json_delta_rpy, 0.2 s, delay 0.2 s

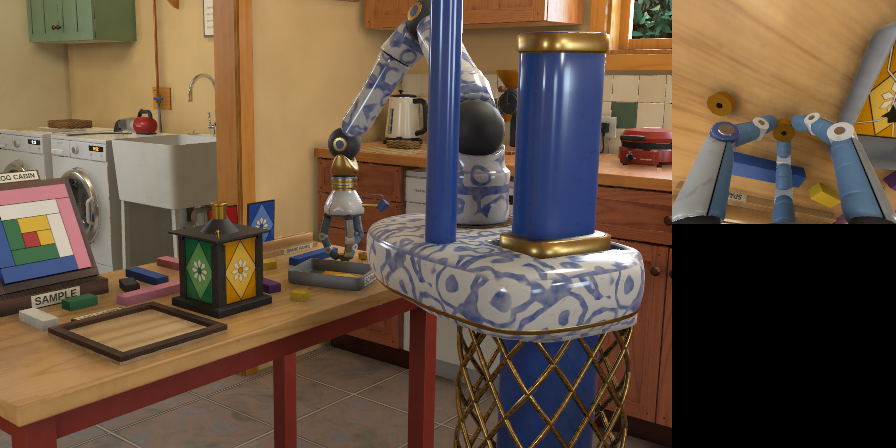R 448 60 27, -4 2 -100, -29 95 4, 21, tips 0 -18 146, 16 9 146, -17 9 146. Base. Camera -1143 913 441, 87 -46 -19, -46 -89 0

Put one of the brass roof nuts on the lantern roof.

{"arm": {"position": {"x": -20.5, "y": 34.2, "z": 32.8}, "rotation": {"roll": 0.6, "pitch": -1.0, "yaw": 17.8}, "grip": 0.04, "thumb": {"thumb_x": 0.0, "thumb_y": 2.0, "thumb_z": -1.0}, "index": {"index_x": -2.5, "index_y": -2.9, "index_z": -1.8}, "middle": {"middle_x": 4.0, "middle_y": -1.8, "middle_z": -2.0}}}
